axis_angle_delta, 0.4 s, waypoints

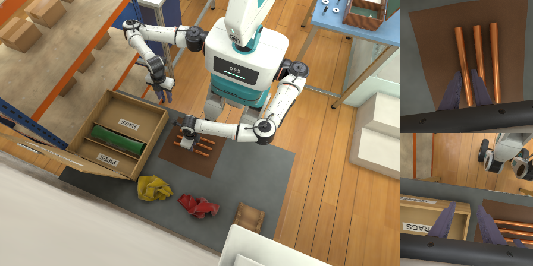R 297 -300 948, 0 0 -100, -7 100 0, 49. L 441 -75 847, 0 0 -100, -100 -7 0, 23. Base. Camera 798 171 1983, -36 -20 -91, -44 90 -2

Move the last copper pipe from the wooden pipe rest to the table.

right position: 0.0 0.0 0.0
left position: -0.2 0.0 0.1; rotation: 0.38 -0.92 -0.10 0.8
base: 0.0 0.0 0.0
